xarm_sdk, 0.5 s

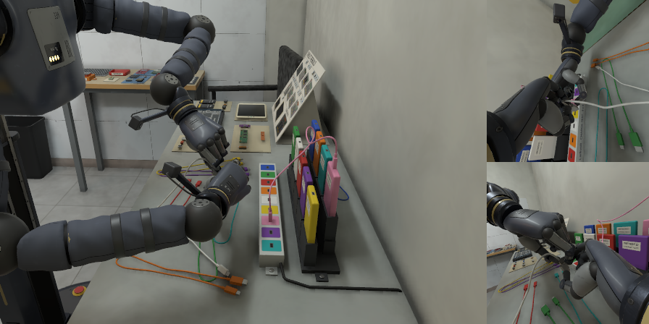R 455 -30 860, -29 83 -48, 71 52 47, 6, tips 18 32 107, 19 60 107, 6 45 63, -10 43 56, -22 42 51. L 450 -33 878, 43 4 -90, -48 85 -19, 0, tips 17 -38 106, 19 -53 108, 7 -45 63, -10 -42 56, -22 -42 51. Base. Camera 536 -781 1265, -3 90 -44, 100 4 1
right.set_servo_cartesian([455.5, -30.2, 859.6, 135.4, -47.9, 162.2])
right.set_gripper_position(54)
right.move_thumb(17.8, 31.6, 107.0)
right.move_index(19.2, 60.1, 107.5)
right.move_middle(6.2, 45.5, 62.6)
right.move_ring(-10.0, 42.9, 55.9)
right.move_little(-21.9, 42.0, 50.8)
left.set_servo_cartesian([450.5, -33.4, 878.2, -168.0, 22.5, -145.8])
left.set_gripper_position(0)
left.move_thumb(17.4, -38.4, 106.1)
left.move_index(18.8, -53.3, 108.3)
left.move_middle(6.7, -44.6, 62.9)
left.move_ring(-10.4, -41.9, 56.0)
left.move_little(-22.0, -41.7, 50.5)
base.move(0.0, 0.0, 0.0)

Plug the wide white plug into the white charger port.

right.set_servo_cartesian([482.5, -87.6, 874.9, 139.4, -44.9, 160.3])
right.set_gripper_position(341)
right.move_thumb(14.6, 9.5, 117.5)
right.move_index(15.8, 87.3, 120.5)
right.move_middle(6.2, 45.0, 69.8)
right.move_ring(-9.9, 41.5, 60.3)
right.move_little(-22.0, 39.8, 55.0)
left.set_servo_cartesian([485.4, -18.9, 876.4, -168.1, 20.7, -142.0])
left.set_gripper_position(1)
left.move_thumb(19.3, -51.3, 99.4)
left.move_index(21.7, -40.0, 100.0)
left.move_middle(6.7, -45.6, 60.8)
left.move_ring(-10.4, -43.2, 54.9)
left.move_little(-22.0, -42.7, 49.5)
